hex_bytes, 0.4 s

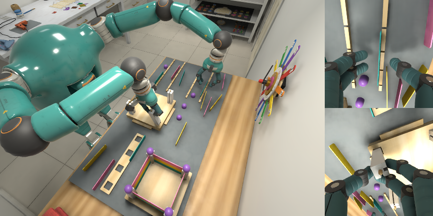R -47 529 395, 18 98 10, -71 6 71, 5, tips 0 -14 144, 12 17 147, -12 -1 144. L 209 591 621, -8 100 3, 89 9 -46, 35, tips 0 27 146, 12 -26 146, -12 -25 146. Camera 651, -2 79 61, 100 3 0

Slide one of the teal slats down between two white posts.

82480E83D7D9834803FFF8008008008007F47F3800800800801806836800800800D428007AA7FF800853800800850800
